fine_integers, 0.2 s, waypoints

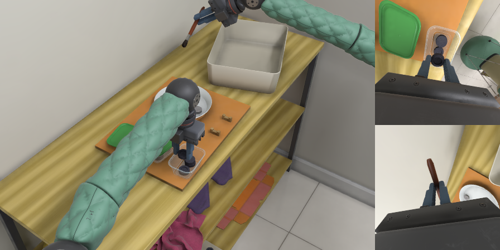R 1045 -250 259, 71 46 -53, -34 -43 -84, 11. L 725 92 93, 1 0 -100, -94 -35 -1, 32. Camera 72 632 972, 56 -48 -67, -65 -76 0
104490,-24962,25922,-20201,8791,-6757,1108,72458,9250,9335,-25785,17890,-103,3177

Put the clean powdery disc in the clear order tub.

104637,-25087,26053,-20255,8722,-6774,43,72058,9513,9082,-25771,17948,-53,2611
